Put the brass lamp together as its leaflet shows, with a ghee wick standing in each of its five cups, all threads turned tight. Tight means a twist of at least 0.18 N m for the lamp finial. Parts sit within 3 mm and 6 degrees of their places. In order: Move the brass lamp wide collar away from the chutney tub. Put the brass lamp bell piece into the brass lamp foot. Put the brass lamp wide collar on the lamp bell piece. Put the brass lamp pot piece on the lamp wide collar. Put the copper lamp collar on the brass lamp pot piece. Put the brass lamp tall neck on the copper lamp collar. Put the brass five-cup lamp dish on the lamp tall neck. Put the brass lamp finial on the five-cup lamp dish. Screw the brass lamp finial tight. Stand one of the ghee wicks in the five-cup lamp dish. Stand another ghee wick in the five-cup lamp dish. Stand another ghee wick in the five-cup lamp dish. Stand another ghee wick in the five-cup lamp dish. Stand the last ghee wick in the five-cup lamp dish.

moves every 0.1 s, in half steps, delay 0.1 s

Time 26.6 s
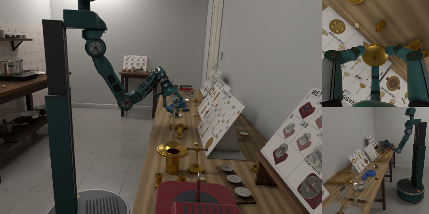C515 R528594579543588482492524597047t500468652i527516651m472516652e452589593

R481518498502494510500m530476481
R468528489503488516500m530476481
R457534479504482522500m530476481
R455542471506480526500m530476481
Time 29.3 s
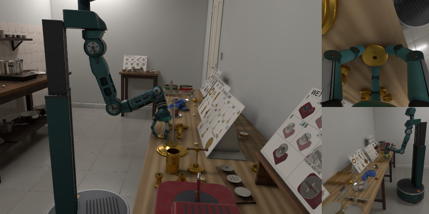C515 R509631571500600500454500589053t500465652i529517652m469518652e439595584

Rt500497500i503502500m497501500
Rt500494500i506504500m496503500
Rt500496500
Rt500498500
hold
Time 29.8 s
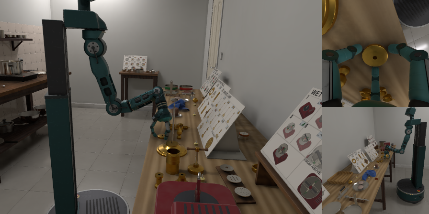C515 R509631571500600500454500589063t500460652i535520652m465520652e439595584

R500486500
R500464500t500500501
R500446500
R500438500
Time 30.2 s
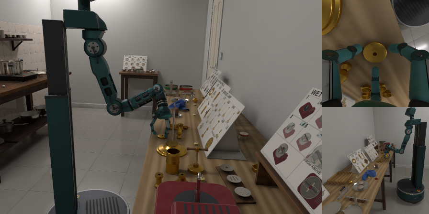C515 R509624571500600500454500589064t500460653i535520652m465520652e441594584

R500442500
R500452500
R500470500
R500488500
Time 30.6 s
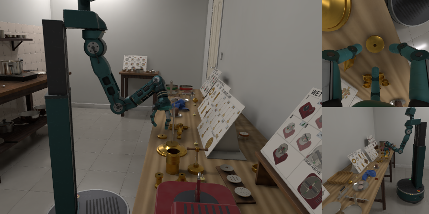C515 R509614571500600500454500589064t500460653i535520652m465520652e446592584

hold
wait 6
Rt500499500i491495501m508495500
Ri493496503
Ri485491495
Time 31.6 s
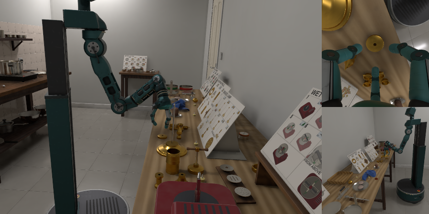C515 R509613571500600500454500589059t500460653i532518653m468518652e446592584

Ri485491495
Ri485491494
Ri486492493
Ri486492492
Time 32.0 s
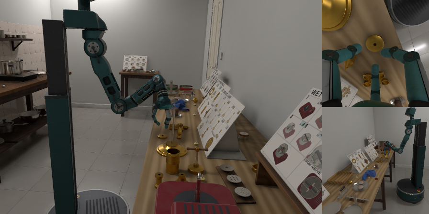C515 R509613571500600500454500589043t500459653i515509648m473516652e446592584

Ri487492491
Ri487493490
Ri488493489
Ri489493489
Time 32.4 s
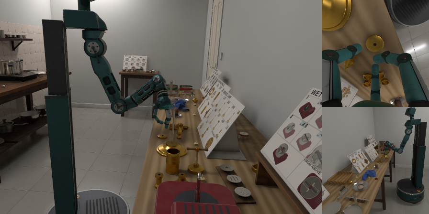C515 R509613571500600500454500589032t500459653i499500637m473515652e446592584

Ri490494488
R498500496i490494488
R494494478496506500500i491495487
R488486457493514499500i492495487
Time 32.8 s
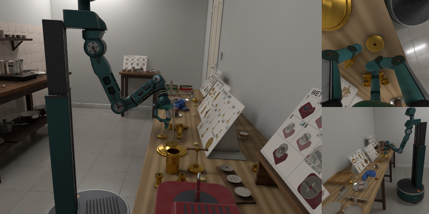C515 R509613570500600499454500589041t500459653i487492623m473515652e446592584

R482474433489520496500i495497489
R479468415485520492500t500501499i497498491
R477464405483518488500t500504498i499499493
R477462400482514486500t500503498i500500494
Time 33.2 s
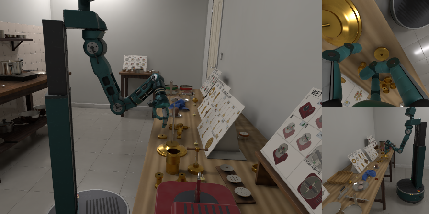C515 R505607554504599490467510594046t500460652i480489610m473515652e445593580

R479464399481510483500t500503498i500500494
R482468398482508482500t500502498i501500494
R489476394486508480500t500502498i501501494
R498482393489510477500t500503498
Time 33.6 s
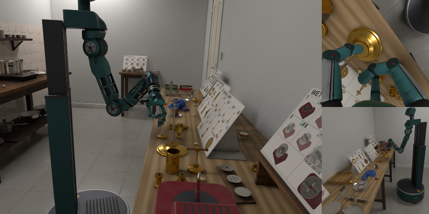C515 R501600531515596478477525594043t500464650i481489602m473515652e441593574

R508488392495512476500t500503498
R517494392500514476500t500504497i500500499
R526498392502514477500
R532498394505514478500
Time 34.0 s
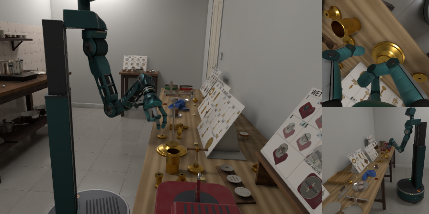C515 R502597510528592474489530595040t500467647i481489599m473515652e441592567

R534500395506514480500
R537504396507514481500
R539508395509512482500
R539514400509510482500
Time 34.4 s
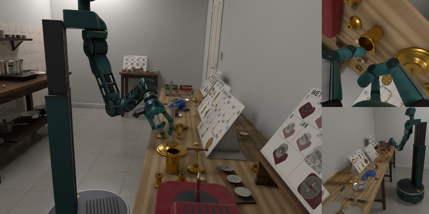C515 R511598484539588475505525597039t500469646i481489599m473515652e448585551

R539522406510510480500
R538530418513510481500
R530532442512508483500
R520528464509504487500
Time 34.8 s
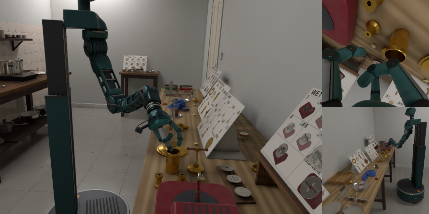C515 R519603464549585480515515598039t500469646i481489599m473515652e452576539

R513516485506502493500
R505504497
hold
R501502502
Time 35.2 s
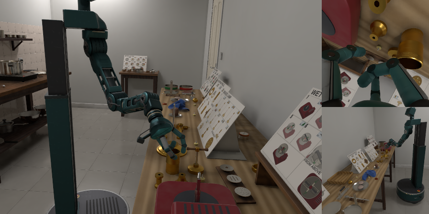C515 R521606461553583482516511598039t500469646i481489599m473515652e452575538

R503504501
R505522496
R509542491
R512558488
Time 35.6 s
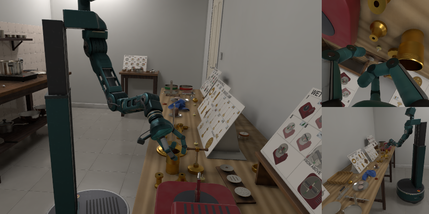C515 R521609460553583482516511598039t500469646i481489599m473515652e452574537

R513566485
R510558489
R507542492
R506530495
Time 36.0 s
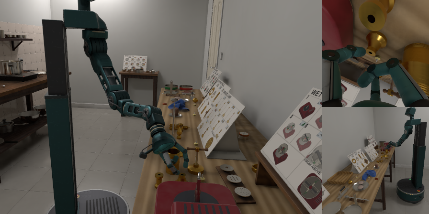C515 R524621457553583482516510598039t500469646i481489599m473515652e454572536

R507522497
R504512498
hold
hold
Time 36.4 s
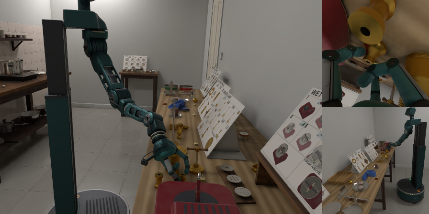C515 R525626456553583482516511598039t500469646i481489599m473515652e455570534

hold
Rt500511500m508495501
R500500500t500514499m507496502
Rm507496502
Rt500509498m507496501
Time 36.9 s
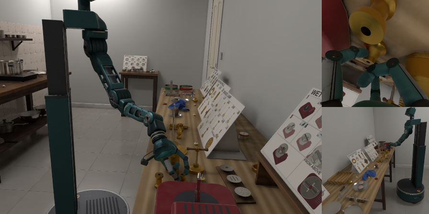C515 R525626456553583482517511598028t500479646i481489599m479512654e455570534

Rt500510495m507496501
Rt500511494m507496501
Rm509495500
Rt500507495m510494498
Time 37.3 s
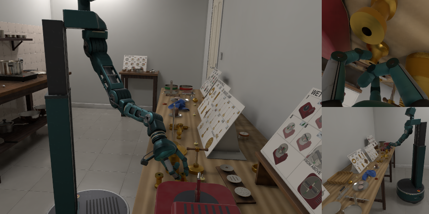C515 R525626456553583482517511598024t500485643i481489599m478513658e455570534

Rt500504496
Rt500501497
hold
hold
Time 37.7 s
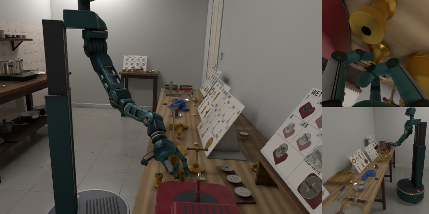C515 R525626456553583482516511598024t500485641i481489599m479512658e455570534

Rt500489501m497502500
Rt500484504m493504499
Rt500485503
Rt500487503m493504499
Rt500496502m494503498
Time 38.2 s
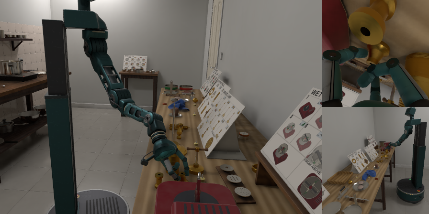C515 R525626456553583482516511598038t500470644i481489599m473515658e455570534

Rt500500502m497502498
Rm499500498
Rm502499497
R500500500m503498497
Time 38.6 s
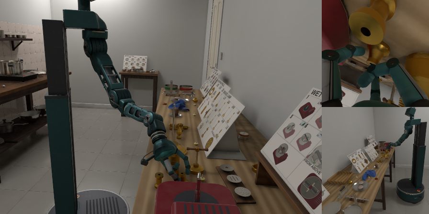C515 R525626456553583482516511598040t500468647i481489599m473516653e455570534

hold
Rt500500499
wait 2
R500500504
R500500509
R501500511
R501500511
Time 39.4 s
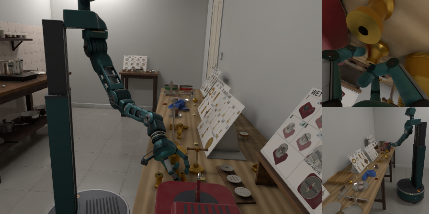C515 R525626457553583482517511598039t500468646i481489599m473515653e455571535

hold
hold
hold
Rt500514499m507496502
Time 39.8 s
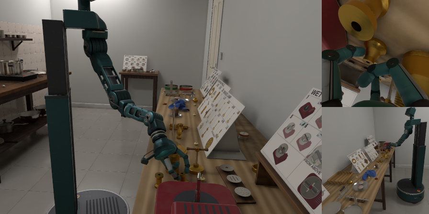C515 R525626459553583482516511598039t500468646i481489599m473515653e455572536

hold
Rm507496502
Rt500509498m509495500
Rt500511495m509495499
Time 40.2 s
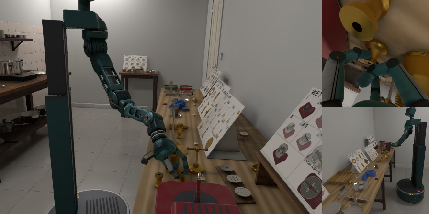C515 R525626458553583482517511598027t500481645i481489599m479512655e455572536

Rt500512494m510494499
Rm512493497
Rt500509495
Rt500506496
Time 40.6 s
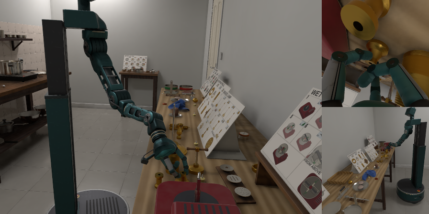C515 R525626458553583482516511598025t500485644i481489599m478513658e455572536

Rt500504496
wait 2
R498502501
R498494501e499496503
R498478501e499480503
R502458499e498466501
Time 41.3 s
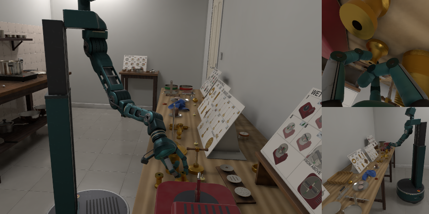C515 R525625459553583482516510598025t500484643i481489599m479512658e454570536

R502444499e498462501
R498448501e499464503
R498456501e498462501
R499460498e498462501
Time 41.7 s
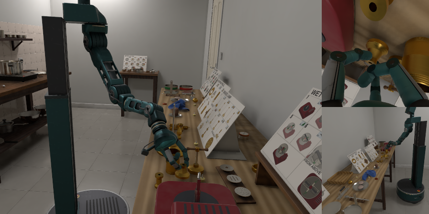C515 R525615459553583482516511598025t500484643i481489599m479512658e454562536

R499462498e498464501
R500464500499500498500e498464501
R500464500e499462503
R498468501e500460500
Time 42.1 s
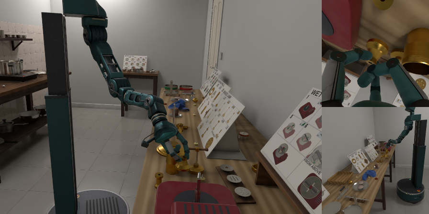C515 R525607458553583482517511598025t500484643i481489599m479512658e454554536

R498482501e502470499
hold
hold
hold
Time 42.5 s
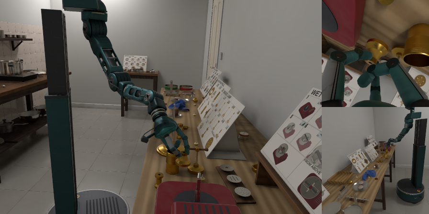C515 R525604458553583482517511598025t500484643i481489599m479512658e454550536

hold
R504476509501500502500
R507454519502500504500
R499434531503500505500
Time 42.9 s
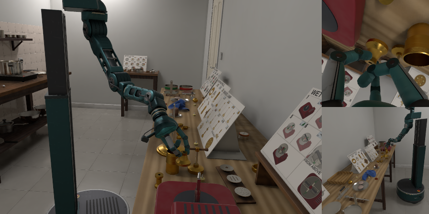C515 R526601460552583482517511598025t500483643i481489599m479512658e455551537

R490424545503498507500
R485418561505496506500
R478422570507496506500
R482428577509494500500
